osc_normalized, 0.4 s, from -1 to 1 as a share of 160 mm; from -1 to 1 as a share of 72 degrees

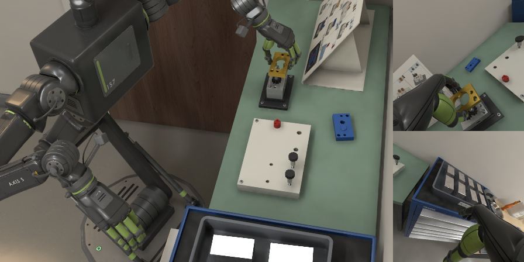R 401 -374 204, 0 0 -100, 100 0 0, 96, tips 15 -12 123, 21 106 124, 4 106 125, -13 107 122, -28 104 102. L 414 342 144, 2 0 -100, -96 -27 -1, 44, tips 15 -17 124, 23 -76 126, 6 -76 125, -10 -42 56, -22 -42 51. Base. Camera 1031 -796 1302, -44 51 -74, 82 57 -10

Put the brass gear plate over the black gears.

[-0.002, 0.001, 0.001, 0.000, 0.000, 0.000, -1.00, 0.000, 0.000, 0.000, 0.000, 0.000, 0.000, 0.000, 0.000, 0.000, 0.000, 0.000, 0.000, 0.000, 0.000, 0.000, -0.093, 0.057, -0.122, -0.001, 0.000, 0.035, 0.39, 0.000, 0.000, 0.000, 0.000, 0.000, 0.000, 0.000, 0.000, 0.000, 0.000, 0.000, 0.000, 0.000, 0.000, 0.000, 0.000, 0.000, 0.000]
